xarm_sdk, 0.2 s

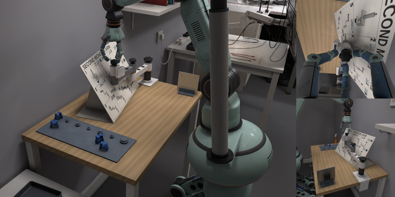R 477 -67 1040, 0 0 -100, 91 -41 0, 43, tips 0 -30 147, 26 15 147, -25 15 147. Base. Camera -214 1012 1529, 37 -79 -48, -89 -45 5
arm.set_servo_cartesian([477.3, -67.3, 1040.3, 179.9, -0.1, 65.8])
arm.set_gripper_position(259)
arm.move_thumb(0.0, -29.7, 146.7)
arm.move_index(25.7, 15.2, 147.0)
arm.move_middle(-25.4, 14.6, 146.7)
base.move(0.0, 0.0, 0.0)

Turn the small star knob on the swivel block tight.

arm.set_servo_cartesian([477.3, -67.3, 1031.9, 179.9, -0.1, 65.8])
arm.set_gripper_position(257)
arm.move_thumb(0.0, -29.6, 146.7)
arm.move_index(25.6, 15.1, 147.0)
arm.move_middle(-25.3, 14.6, 146.8)
base.move(-0.1, 0.2, 0.0)
